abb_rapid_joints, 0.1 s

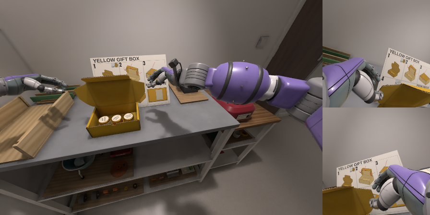R joints 116 57 -86 109 38 -35 113, 639 -109 1058, 37 73 -57, 93 -32 19, 24, tips 15 27 125, 23 66 125, 7 66 125, -10 40 65. L joints 90 37 -15 61 83 -72 23, 689 259 1058, 7 -84 -54, -100 -8 1, 24, tips 15 -27 124, 24 -66 125, 6 -66 125, -10 -40 66. Torso joints 381. Base. Head -17 38. Camera 185 -25 1273, 76 -22 -62, -28 -96 0
T_ROB_R: MoveAbsJ [115.9,56.6,-85.7,109.3,37.6,-34.8,113.2], vmax, fine, tool0;
T_ROB_R: g_MoveTo 24.1;
T_ROB_R: Set_thumb [14.9,27.3,124.5];
T_ROB_R: Set_index [23.2,66.2,125.3];
T_ROB_R: Set_middle [6.8,66.5,125.1];
T_ROB_R: Set_ring [-10.0,39.8,65.5];
T_ROB_L: MoveAbsJ [89.7,36.6,-14.9,60.8,82.5,-72.3,23.3], vmax, fine, tool0;
T_ROB_L: g_MoveTo 24.1;
T_ROB_L: Set_thumb [15.1,-27.2,124.5];
T_ROB_L: Set_index [23.6,-66.3,125.1];
T_ROB_L: Set_middle [5.8,-66.1,125.4];
T_ROB_L: Set_ring [-10.0,-40.1,66.4];
Set_torso [380.9];
Set_base [0.0,0.0,0.0];
Set_head [-16.5,38.0];

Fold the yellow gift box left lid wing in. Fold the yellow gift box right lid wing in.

T_ROB_R: MoveAbsJ [123.1,52.9,-94.7,96.4,64.7,-23.4,96.9], vmax, fine, tool0;
T_ROB_R: g_MoveTo 24.3;
T_ROB_R: Set_thumb [15.0,27.2,124.5];
T_ROB_R: Set_index [23.0,67.0,125.2];
T_ROB_R: Set_ring [-10.0,39.9,64.7];
T_ROB_L: MoveAbsJ [90.7,34.1,-14.8,57.0,82.5,-70.3,21.9], vmax, fine, tool0;
T_ROB_L: g_MoveTo 24.2;
T_ROB_L: Set_thumb [15.2,-27.2,124.5];
T_ROB_L: Set_index [23.7,-66.0,125.7];
T_ROB_L: Set_middle [5.8,-66.2,125.5];
T_ROB_L: Set_ring [-10.0,-40.6,66.1];
Set_base [0.1,-0.2,0.0];
Set_head [-16.4,38.0];
